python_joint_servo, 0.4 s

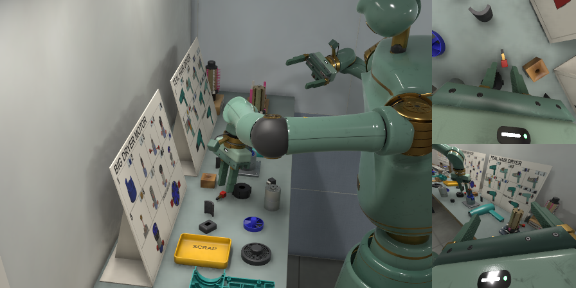R joints -29 31 61 119 -71 79 -113, 345 -437 185, 78 62 -7, 59 -70 40, 110. L joints 103 21 -105 97 -130 96 90, 525 86 36, 14 11 -98, 64 -76 0, 30. Torso joints 225. Base. Camera 384 1412 851, 11 -88 -46, -99 -14 3
right.servo_j([-0.511, 0.539, 1.072, 2.081, -1.236, 1.371, -1.980])
right.gripper.move(0.110)
left.servo_j([1.803, 0.365, -1.829, 1.700, -2.272, 1.673, 1.569])
left.gripper.move(0.030)
torso.move(0.225)
base.move(0.000, 0.000, 0.000)

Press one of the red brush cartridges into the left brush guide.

left.servo_j([1.780, 0.364, -1.835, 1.688, -2.286, 1.659, 1.585])
